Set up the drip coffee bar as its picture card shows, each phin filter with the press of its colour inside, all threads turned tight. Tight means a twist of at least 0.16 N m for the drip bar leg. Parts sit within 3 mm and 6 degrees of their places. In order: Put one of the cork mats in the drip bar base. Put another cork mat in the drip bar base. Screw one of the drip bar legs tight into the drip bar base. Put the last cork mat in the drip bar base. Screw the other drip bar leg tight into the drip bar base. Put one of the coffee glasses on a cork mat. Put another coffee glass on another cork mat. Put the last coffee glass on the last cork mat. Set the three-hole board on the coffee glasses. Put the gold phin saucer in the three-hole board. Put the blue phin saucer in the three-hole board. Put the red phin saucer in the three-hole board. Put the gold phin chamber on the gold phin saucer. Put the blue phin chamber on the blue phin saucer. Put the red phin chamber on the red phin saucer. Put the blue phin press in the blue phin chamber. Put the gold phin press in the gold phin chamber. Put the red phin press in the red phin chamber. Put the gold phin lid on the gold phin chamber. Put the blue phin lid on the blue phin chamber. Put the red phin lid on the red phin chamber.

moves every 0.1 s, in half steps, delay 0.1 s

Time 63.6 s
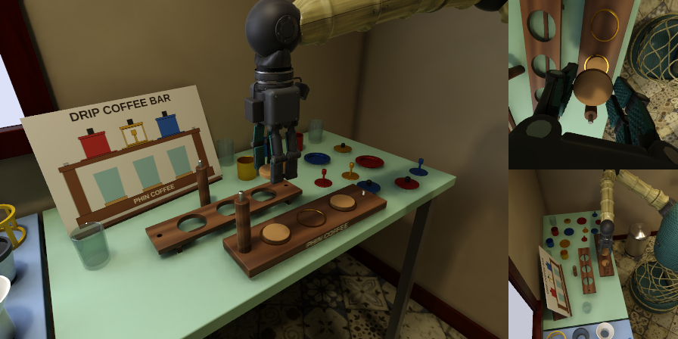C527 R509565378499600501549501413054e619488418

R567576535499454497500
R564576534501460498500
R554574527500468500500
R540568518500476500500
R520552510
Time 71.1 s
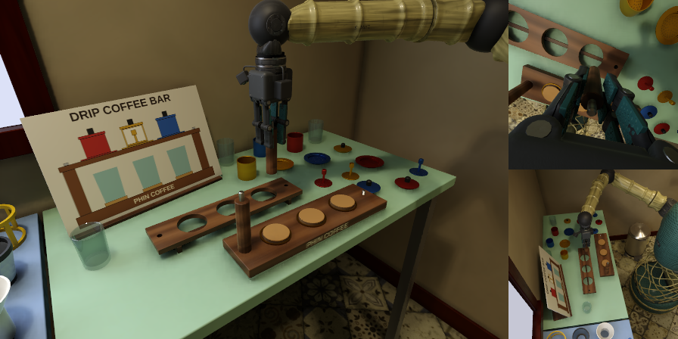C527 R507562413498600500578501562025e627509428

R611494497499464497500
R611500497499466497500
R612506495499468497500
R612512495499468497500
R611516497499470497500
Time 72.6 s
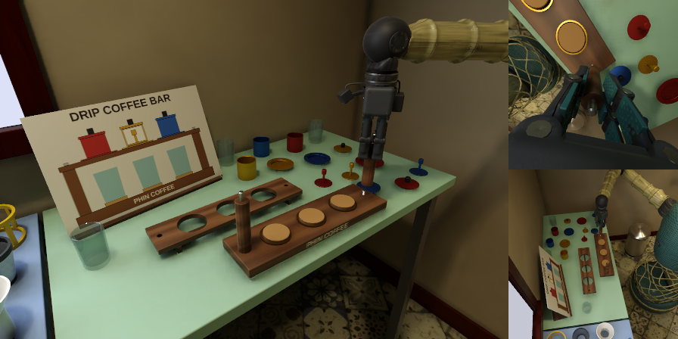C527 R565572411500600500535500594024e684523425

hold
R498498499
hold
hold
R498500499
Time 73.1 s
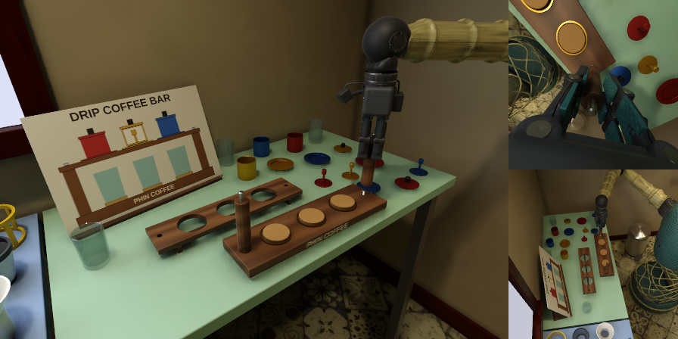C527 R565571411500600500535500594024e683523425

hold
hold
R496508498
R493516496
R493520496
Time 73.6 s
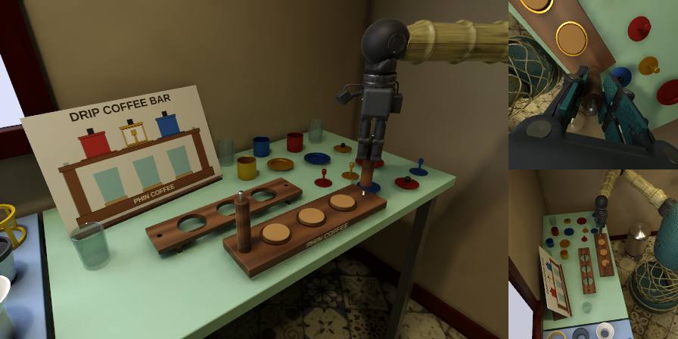C527 R564573410500600500535500594024e683523425

R496520498
R501518498
R501516498
hold
R500502500
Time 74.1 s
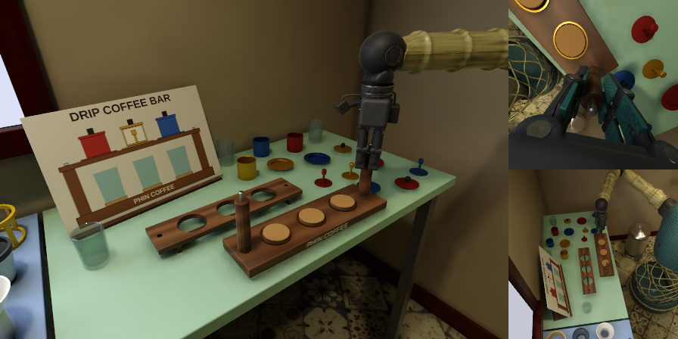C527 R564578410500600500535500594024e682525425

R498500499
hold
R498500499500506500500
R498500499500542500500
R498500499500580500500e503496499
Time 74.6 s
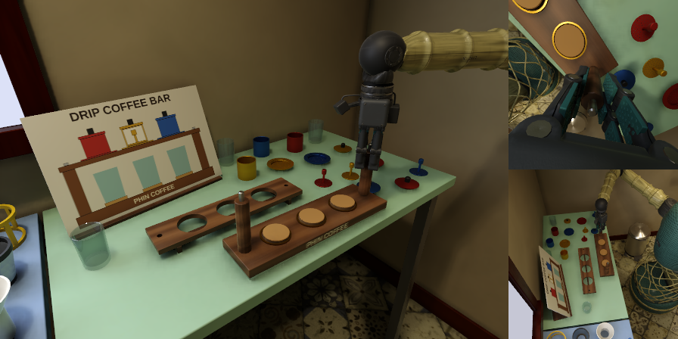C527 R564578410500600500540500592024e682525425

R498500499502598501500
R499500497502602501500
R497500496500604500500e499490497
R497500496500602500500
R496500496500602500500
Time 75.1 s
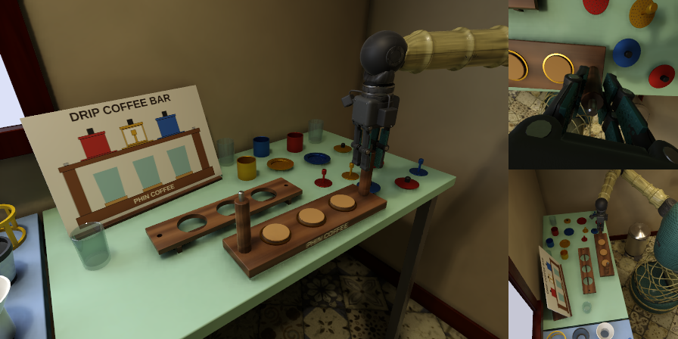C527 R564578411499600500597501525024e683522425

R494500495500602500500e496486498
R494500495500602500500e494490499
R494500495500602500500e494490499
R491500496500602500500e494488499
R491500496499602502500e495488497
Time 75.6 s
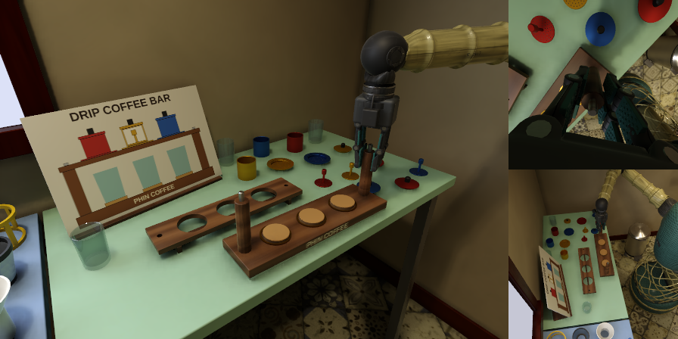C527 R565578410500600501577500436024e683519424

R491500496501602503500e495488497
R491500496501602503500
R490500497501604503500
R490500497501604503500
R492500498501604503500e499490497
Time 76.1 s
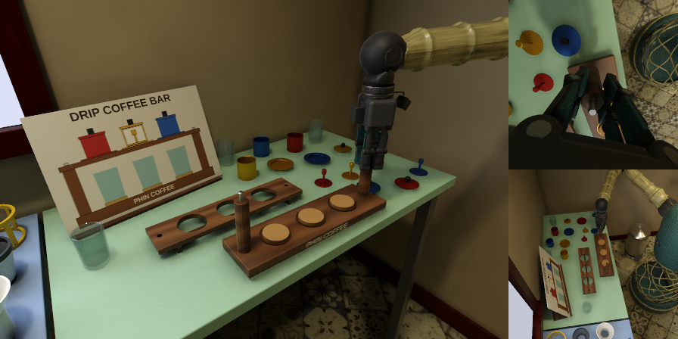C527 R564578410501600500492500400024e683515423

R492500498501602503500e499490497
R492500498504602502500e497486496
R492500498504602502500e496484496
R493500501502602501500e496484496
R493500501502602501500
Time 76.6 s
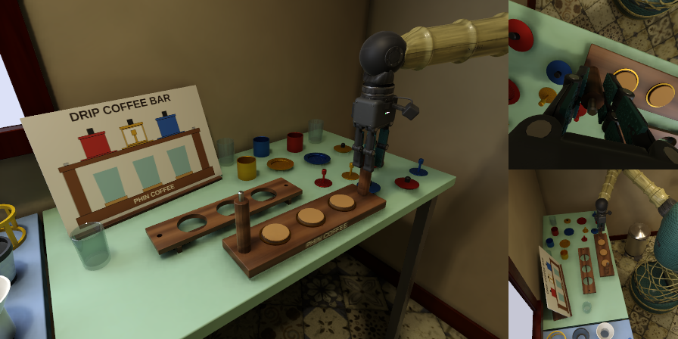C527 R564578410500600500414500449024e683512422

R495500502502606501500
R495500502503606499500e496482496
R496500500503606499500
R497500501503606499500
R497500501503584499500e496486496
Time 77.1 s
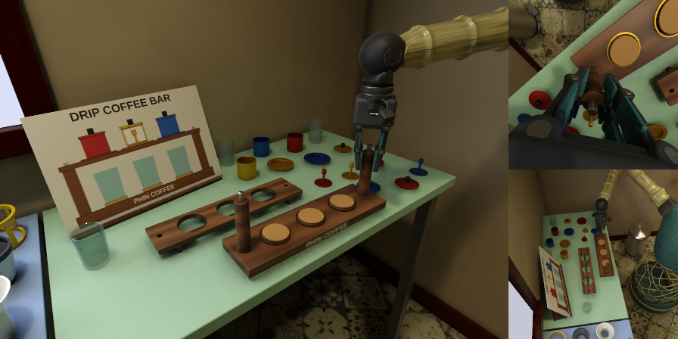C527 R564578410500600499409500542024e682507420

R497500501501552498515
R497500501500526500500
hold
hold
R500500500500496500500
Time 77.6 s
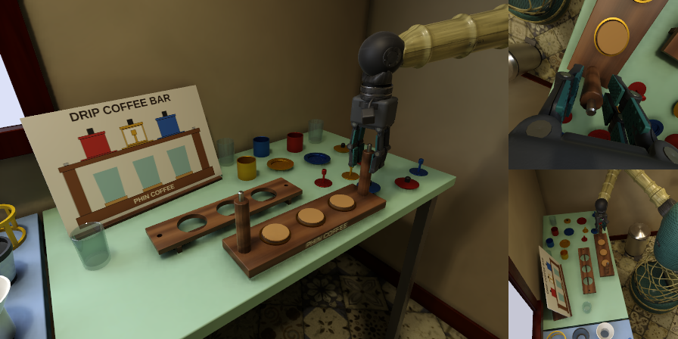C527 R563578410500600500430500571039e682505420

R500500500500466500500
R501500498500424500500
R499500497500402500500
R498500499500396500500e500522509
R500500500500398500500
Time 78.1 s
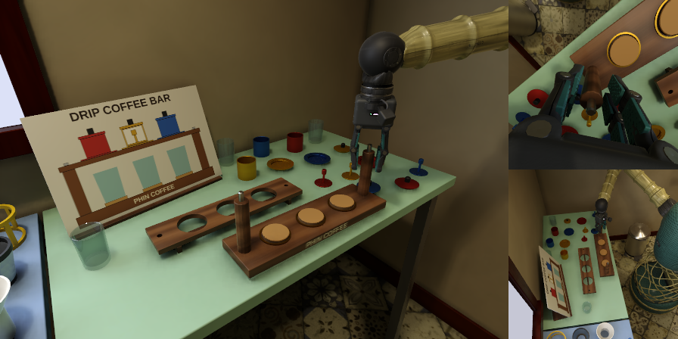C527 R563578410500600500402500522039e682506420

R500500500500398500500
R500500500500396500500e502518505
R498498499498396499500
R500500500498396499500
R500500500500396500500e502518505
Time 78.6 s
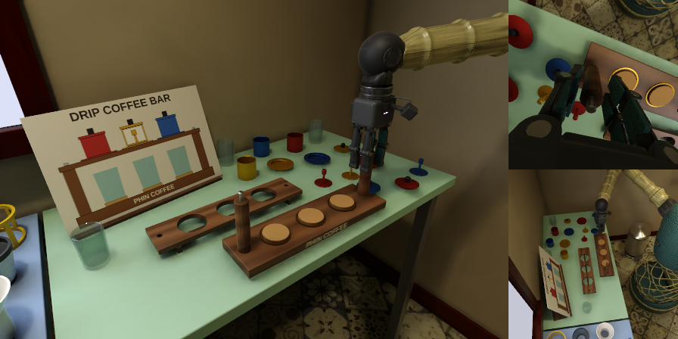C527 R563578410500600500427500432039e682511422

R501500498500398500500
R499500497498396499500
R498500499500396500500e500518504
R498498499500396500500
R500500500498398499500
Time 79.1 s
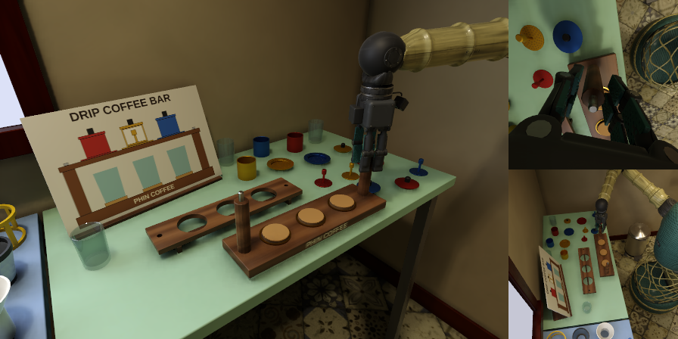C527 R563578410500600500505500400039e682516423

R500500500498398499500
R500500500500396500500e504518504
R501498498499396502500
R501500498498398499500
R498500499500398500500
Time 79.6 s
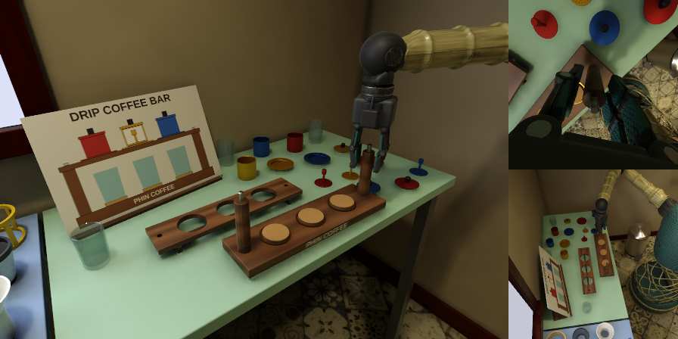C527 R564578410500600500590500456039e683520424

R498500499500396500500e500518504
R500500500500396500500
R500500500498398499500
R499500497498398499500
R499498497500398500500e498516504
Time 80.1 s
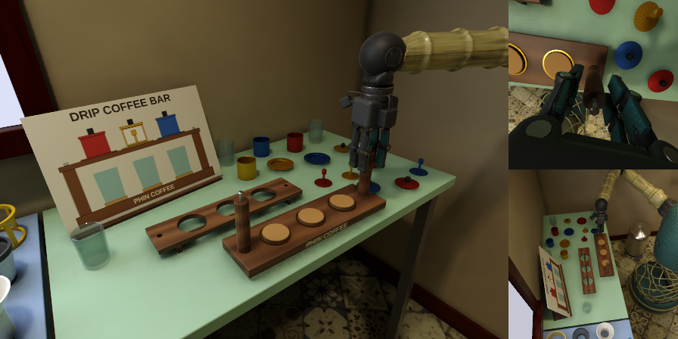C527 R563578410500600500587500549039e683523425

R500500500500396500500
R500502500500396500500
R498500499500420500500
R498498499500462500500
R500498500500490500500
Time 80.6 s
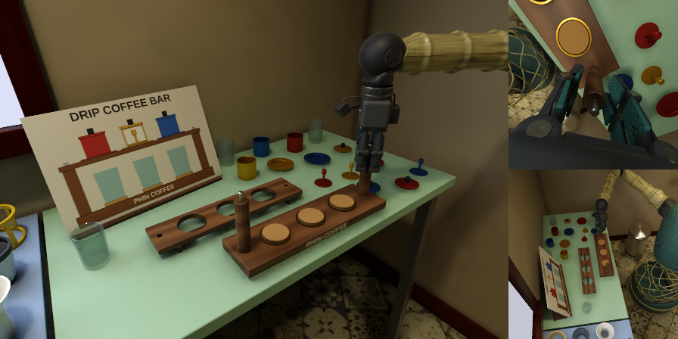C527 R563578410500600500522500598039e682526426

hold
hold
R498500499500500500461
hold
hold
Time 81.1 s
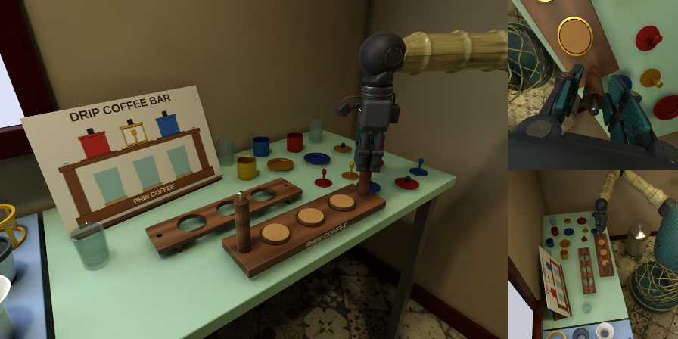C527 R563578410500600500520500598039e682526426

hold
hold
hold
R501500498500524500500
R499500497500564500500e500498500
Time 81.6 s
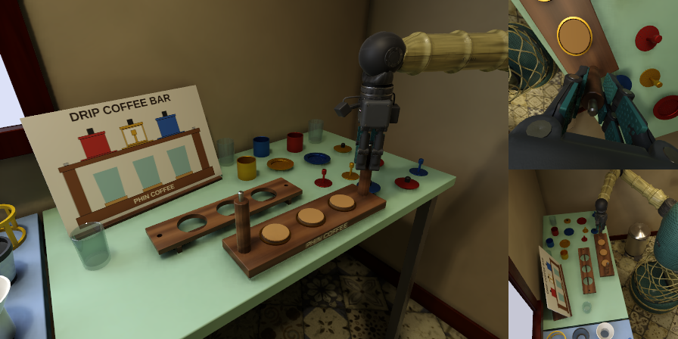C527 R563578410500600500522500598024e682526426

R499500497500592500500
R499500497500600500500
R499500497500602500500
R499500497500602500500e499492497
R497500496500602500500
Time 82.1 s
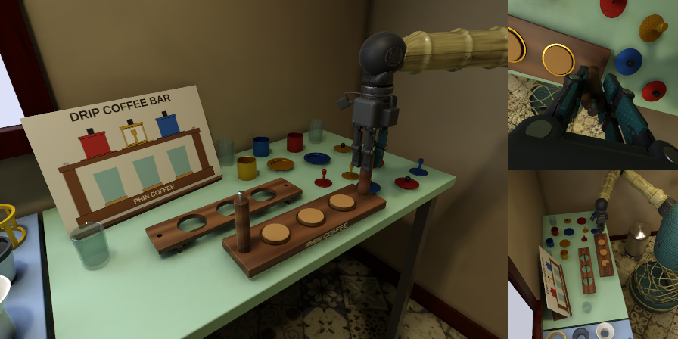C527 R564578411500600500588501547024e683523425

R498500495500602500500
R498500495501602498500e498488499
R496500496501604498500
R496500496500604500500
R494500495500602500500e496488498
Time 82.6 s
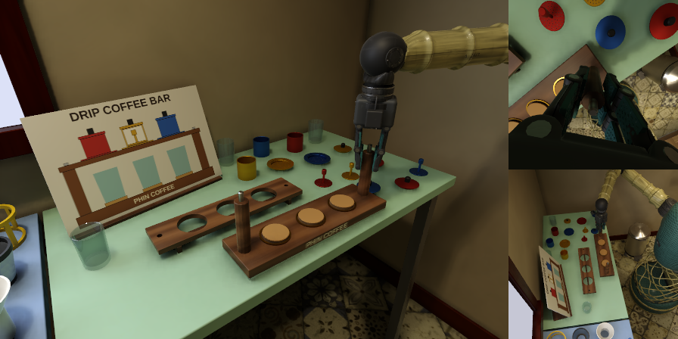C527 R564578411500600501589500455024e683520424

R494500495500602500500e498492499
R493500496499602502500e499490497
R493500496501602503500e499488497
R493500496501602503500e497486496
R492500498501602503500e497486496
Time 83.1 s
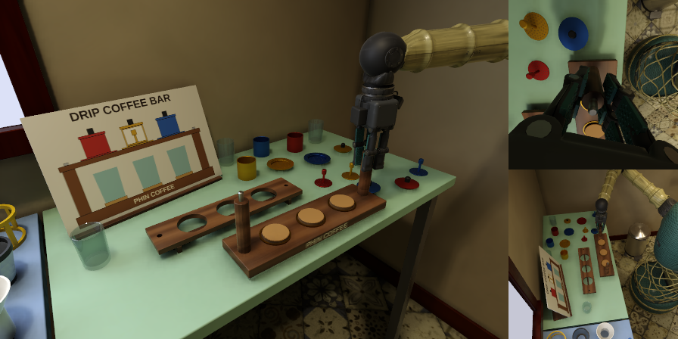C527 R564578410501600500516500401024e683517423

R492500498501602503500e497486496
R494500499502602501500e499488497
R494500499502602501500
R494500499502604501500
R494500499502604501500
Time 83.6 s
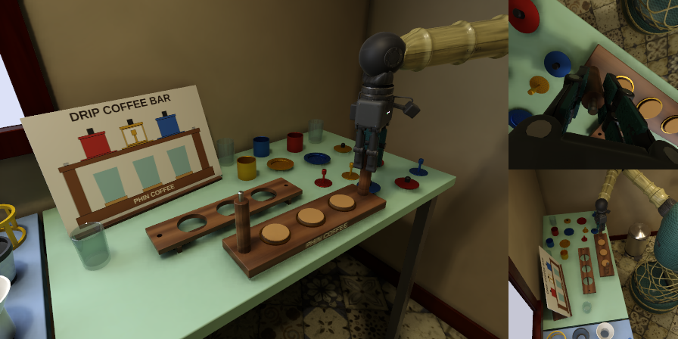C527 R564578410501600499429500430024e682513422

R496500500502602501500e498484495
R496500500503602499500
R496500500503604499500e496484496
R496500500503606499500
R496500500503604499500
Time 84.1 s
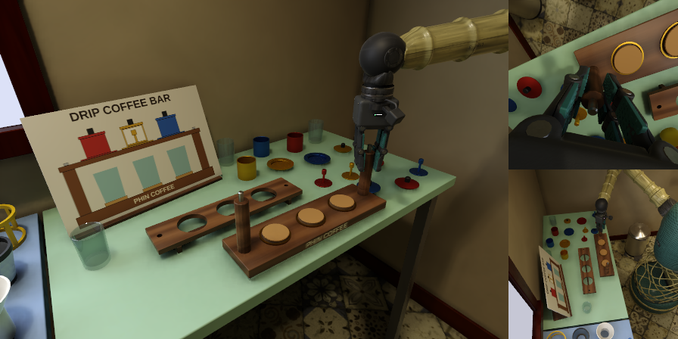C527 R564578410500600499402500518024e682509421

R497500501503596499500e496482496
R497500501501580498515
R497500501500544500500
hold
hold
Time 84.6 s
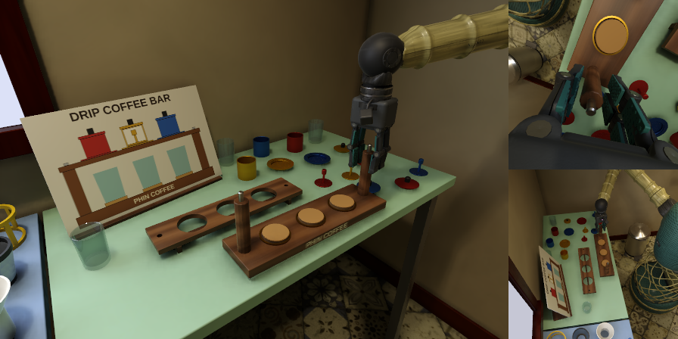C527 R563578410500600499433500574039e682504420

R501498498500488500500
R500500500500450500500
R498500499500414500500e499518506
R498500499500398500500
R500500500500396500500
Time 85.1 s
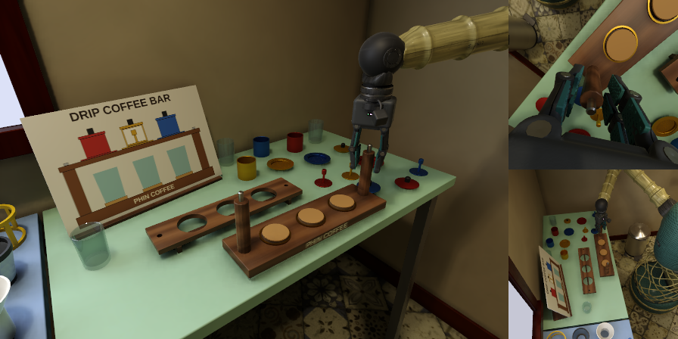C527 R563578410500600500408500539039e682506420

R501500498500396500500e501520507
R499498497500396500500
R500500500498398499500
R500500500500398500500e502518505
R500500500500396500500
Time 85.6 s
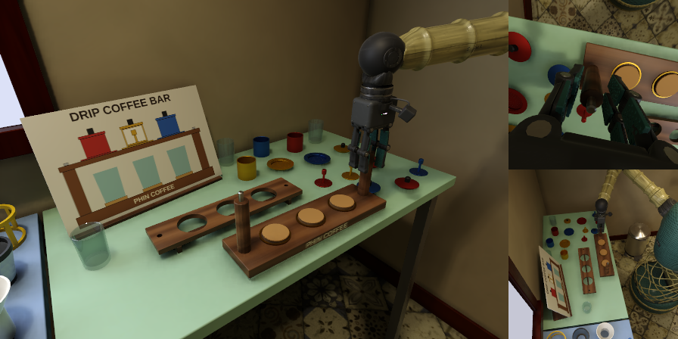C527 R563578410500600500416500446039e682511422

R500500500500396500500
R498500499498396499500e499520506
R499500497498396499500
R500500500500398500500
R498498499500396500500
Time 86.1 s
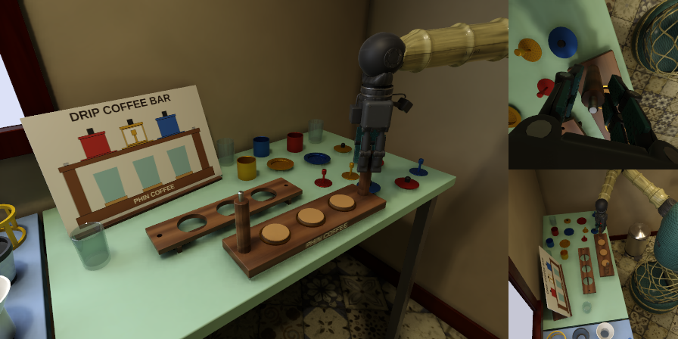C527 R564578410500600500498500400039e682516423

R498500499500396500500e500516504
R498500499498398499500
R500500500498398499500
R501500498500396500500
R501500498500396500500e503518504
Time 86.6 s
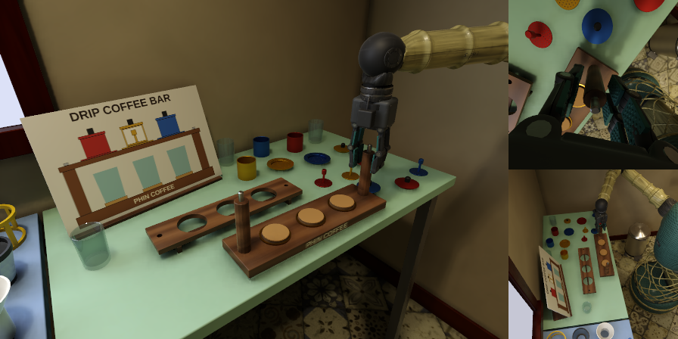C527 R563578410500600500581500441039e682519424

R500498500500396500500
R500500500498396499500
R498500499498398499500
R498500499500398500500e500516504
R500500500500396500500
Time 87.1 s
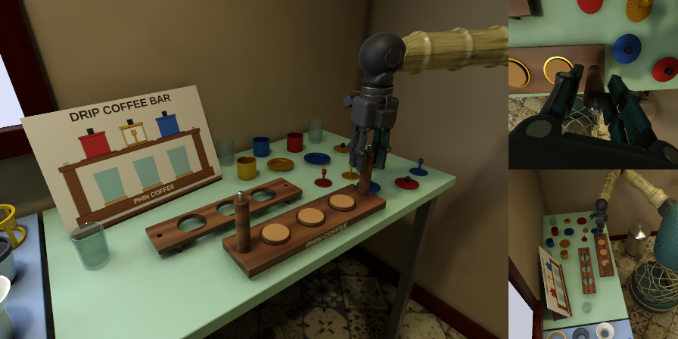C527 R563578410500600500594500533039e682522425

R500500500500396500500
R498500499500396500500e498514504
R499500497498402499500
R500500500498436499500
R500500500500476500500
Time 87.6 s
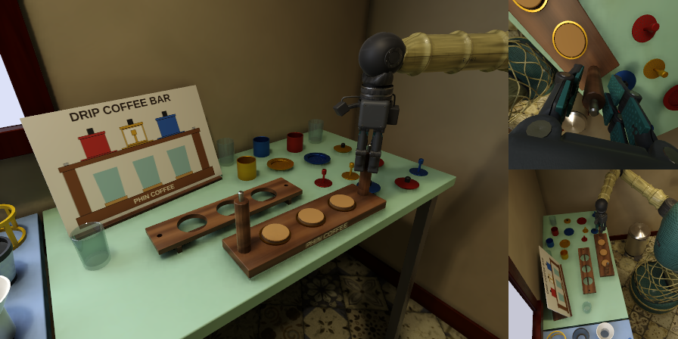C527 R563578410500600500536500593039e682526426

hold
hold
R500498500500500500461
hold
hold
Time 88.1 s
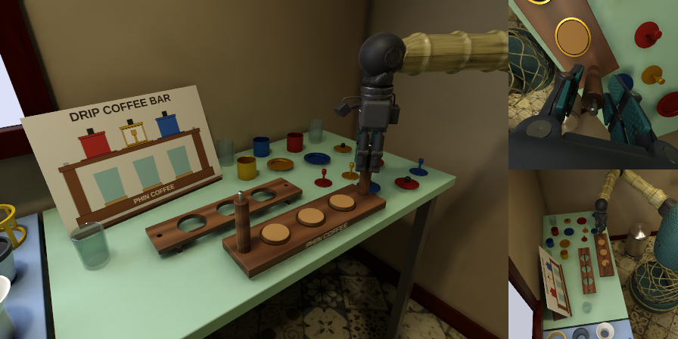C527 R564578410500600500525500597039e682526426

hold
R498500499500506500500
R498500499500540500500
R499500497500578500500e501494498
R499500497500596500500
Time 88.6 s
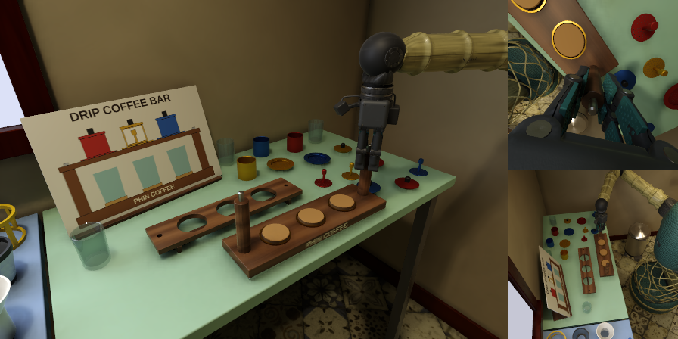C527 R564578410500600500544500590024e682525426

R499500497500600500500
R497500496500602500500e501492498
R497500496500602500500
R497500496500602500500
R496500498502602501500e499488497
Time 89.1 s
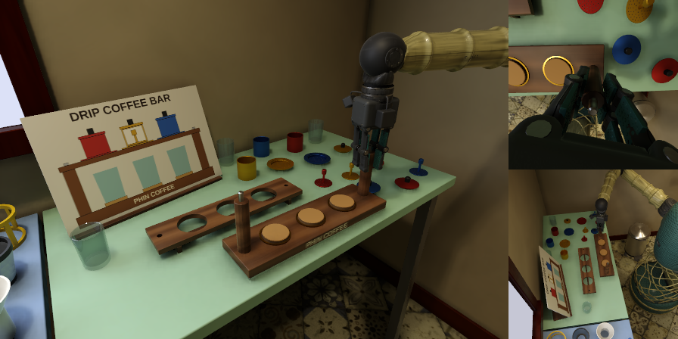C527 R564578410500600500599500517023e683523425

R496500498500602500500
R495500497500602500500
R495500497500602500500e496490498
R496500498502600501500
R496500498502602501500
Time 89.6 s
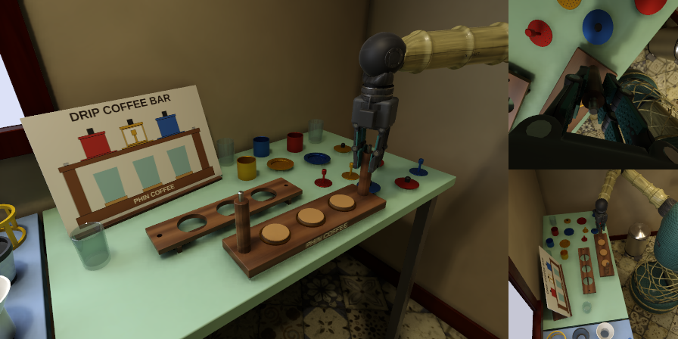C527 R564578410500600500571500429023e683519424

R495500497502602501500
R496500498502602501500e501490498
R496500498502600501500
R496500498502600501500
R496500498502602501500e497488496
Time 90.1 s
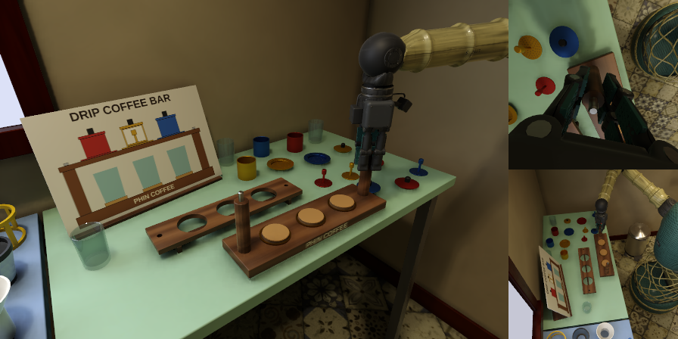C527 R564578410501600500484500401023e682515423

R496500498502602501500
R496500498502602501500
R496500498503602499500e497484496
R496500498503600499500
R496500498503600499500
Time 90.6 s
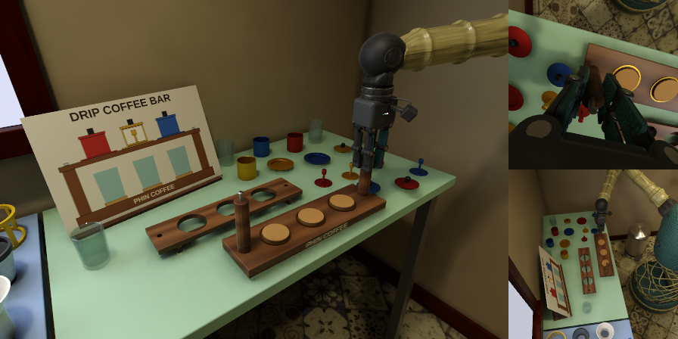C527 R564578410500600500414500448023e683512422

R496500498503602499500e495486497
R496500498503604499500
R496500498500604500500
R496500498500594500500
R496500498501576498516
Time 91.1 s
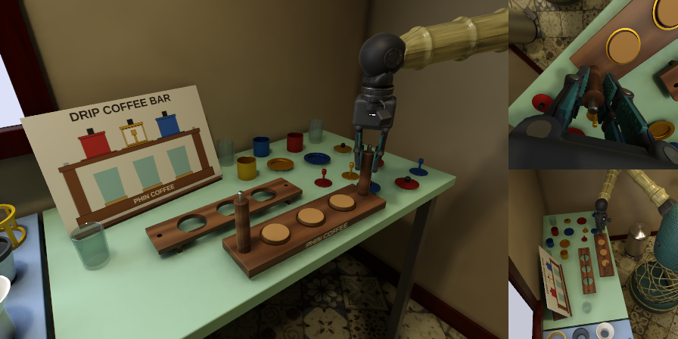C527 R564578410500600500412500548023e682507420

R496500498501548498500
R496500498500520500500
hold
hold
R500500500500472500500e500514504
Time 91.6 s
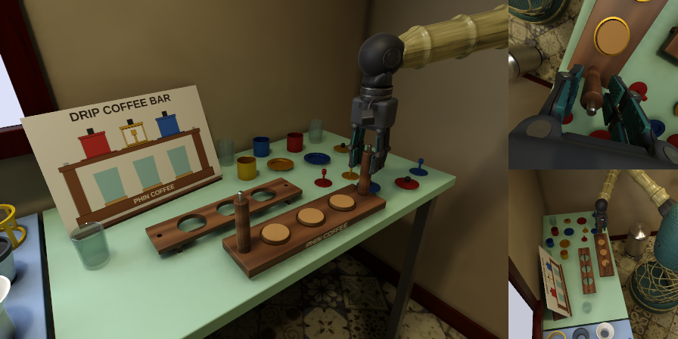C527 R563579410500600500430500572039e682504420

R500500500500430500500
R500500500500404500500
R498498499500396500500
R499500497500396500500e501522507
R500500500500396500500
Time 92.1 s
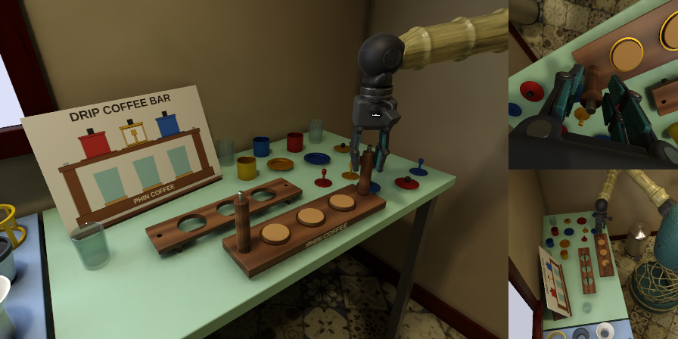C527 R563578410500600500400500507039e682508421

R502500501498394499500
R500498500498396499500
R499500497500396500500e502518505
R498500499499396502500
R500500500497396501500
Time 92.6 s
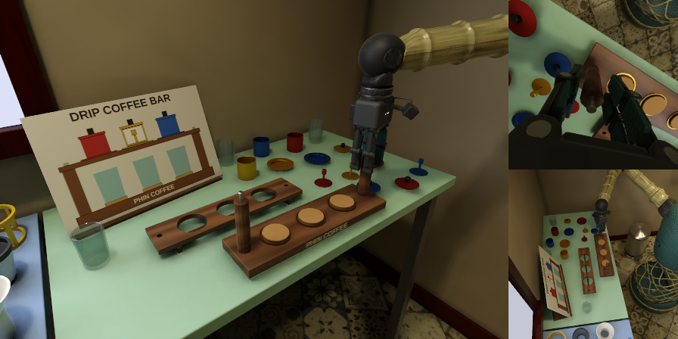C527 R563578410500600500439500421039e682512422

R498500499500396500500e502518505
R499500497500396500500
R500500500500396500500
R500500500500396500500e500516504
R498500499500396500500
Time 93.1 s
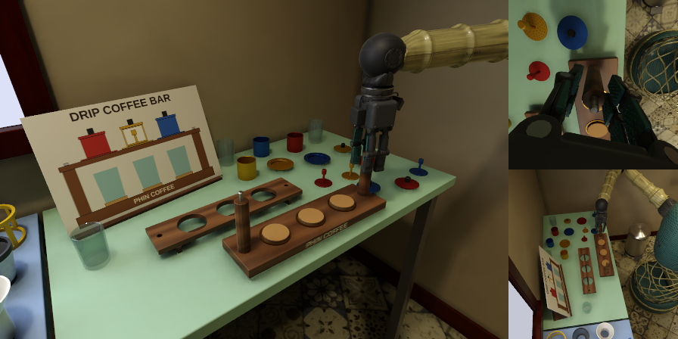C527 R564578410500600500531500405039e683516423

R498500499498396499500
R501500498498396499500e500518504
R501498498500396500500
R500500500500396500500
R498500499500396500500
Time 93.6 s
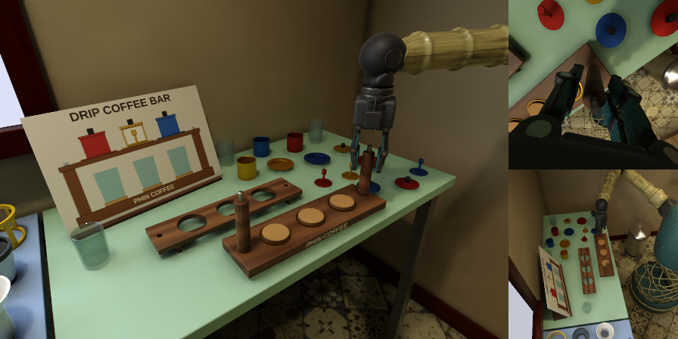C527 R564578410500600500596500472039e683521424

R498500499500396500500e498514504
R500500500500394500500
R500500500498396499500
R498498499500396500500e498514504
R498500499500396500500
